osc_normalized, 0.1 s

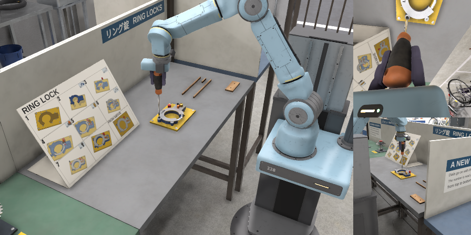R 185 -515 1044, -1 -1 -100, -33 95 -1, 33. Camera 1214 113 1679, -73 -40 -55, -48 88 0

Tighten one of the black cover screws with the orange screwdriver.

[-0.015, -0.013, -0.003, -0.008, -0.003, 0.310, 0.35]
